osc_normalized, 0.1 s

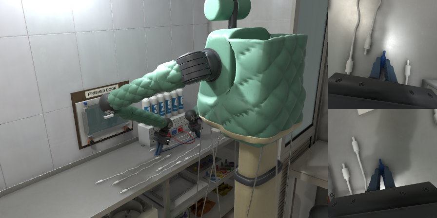R 591 -319 15, 1 -41 -91, -100 -2 0, 12. L 586 86 15, 0 40 -91, 100 1 0, 12. Base. Camera -764 1078 880, 75 -59 -31, -63 -78 -4

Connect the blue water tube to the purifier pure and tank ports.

[-0.001, -0.004, 0.024, 0.000, 0.000, 0.000, 1.00, -0.001, 0.003, 0.017, 0.000, 0.000, 0.000, 1.00, 0.000, 0.000, 0.000]
